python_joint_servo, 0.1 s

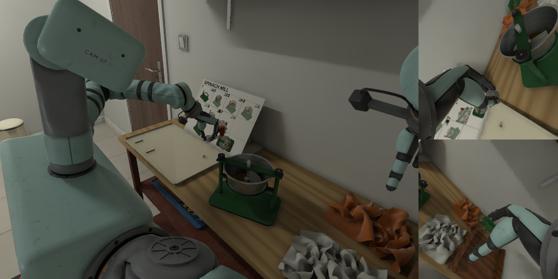R joints 80 99 -31 112 130 -109 73, 441 -346 397, 0 0 -100, 100 0 0, 81, tips 13 -10 103, 18 89 104, 3 89 105. L joints 77 80 -62 119 88 -66 51, 517 214 192, 9 6 -99, -86 50 -5, 14, tips 12 -21 105, 18 -46 106, 3 -51 105. Torso joints 232. Base. Camera 8 -380 629, 56 66 -50, 76 -65 0
right.servo_j([1.390, 1.724, -0.549, 1.948, 2.269, -1.896, 1.281])
right.gripper.move(0.081)
right.move_thumb(0.013, -0.010, 0.103)
right.move_index(0.018, 0.089, 0.104)
right.move_middle(0.003, 0.089, 0.105)
left.servo_j([1.349, 1.391, -1.089, 2.069, 1.539, -1.143, 0.888])
left.gripper.move(0.014)
left.move_thumb(0.012, -0.021, 0.105)
left.move_index(0.018, -0.046, 0.106)
left.move_middle(0.003, -0.051, 0.105)
torso.move(0.232)
base.move(0.000, 0.000, 0.000)

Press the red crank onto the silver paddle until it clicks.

left.servo_j([1.360, 1.345, -1.076, 2.040, 1.601, -1.114, 0.734])
left.gripper.move(0.000)
left.move_thumb(0.014, -0.040, 0.100)
left.move_index(0.017, -0.036, 0.102)
left.move_middle(0.004, -0.042, 0.101)
